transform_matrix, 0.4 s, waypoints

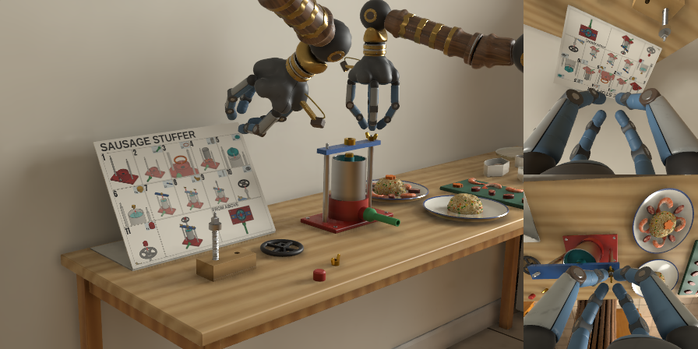R 610 -285 255, 0 0 -100, -83 -56 0, 20, tips 0 -20 179, 19 0 179, -1 20 178, -19 0 179. L 621 224 331, 79 -2 -61, -52 51 -69, 32, tips 0 26 179, 26 0 179, 0 -26 179, -26 0 179. Base. Camera -421 1427 591, 62 -75 -24, -77 -64 0
right matrix: 0.556 -0.831 -0.004 0.610 -0.831 -0.556 0.000 -0.285 -0.002 0.003 -1.000 0.255; gripper: 0.020; thumb: 0.000 -0.020 0.179; index: 0.019 0.000 0.179; middle: -0.001 0.020 0.178; ring: -0.019 0.000 0.179
left matrix: -0.331 -0.516 0.790 0.621 -0.858 0.514 -0.023 0.224 -0.394 -0.685 -0.612 0.331; gripper: 0.032; thumb: 0.000 0.026 0.179; index: 0.026 0.000 0.179; middle: 0.000 -0.026 0.179; ring: -0.026 0.000 0.179
base: 0.000 0.000 0.000

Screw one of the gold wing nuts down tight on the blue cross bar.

right matrix: 0.990 -0.138 -0.007 0.611 -0.138 -0.990 -0.001 -0.285 -0.006 0.002 -1.000 0.255; gripper: 0.019; thumb: 0.000 -0.019 0.179; index: 0.019 0.000 0.178; middle: 0.000 0.020 0.178; ring: -0.019 0.000 0.178
left matrix: -0.331 -0.517 0.790 0.622 -0.857 0.515 -0.023 0.224 -0.395 -0.684 -0.613 0.331; thumb: 0.000 0.025 0.179; middle: 0.000 -0.025 0.179
